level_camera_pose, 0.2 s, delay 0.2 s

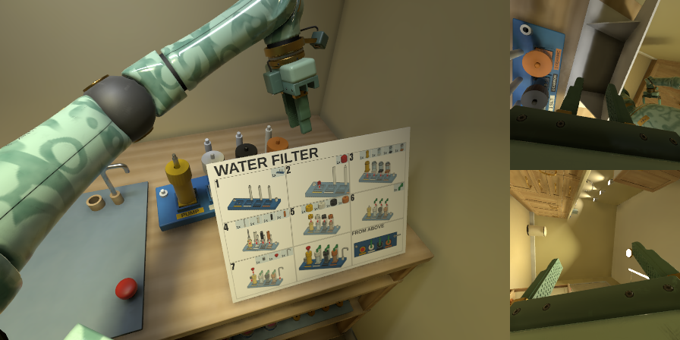R 113 679 -375, -77 -29 -57, 45 -88 -16, 110. L 90 287 418, 28 93 -23, 34 -32 -89, 36. Base. Camera 1424, 0 71 71, 100 0 0
R528670156423471443545412484110 L522572354528593477534468411036 B500500500

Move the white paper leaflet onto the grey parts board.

L526568345538585464524453415036
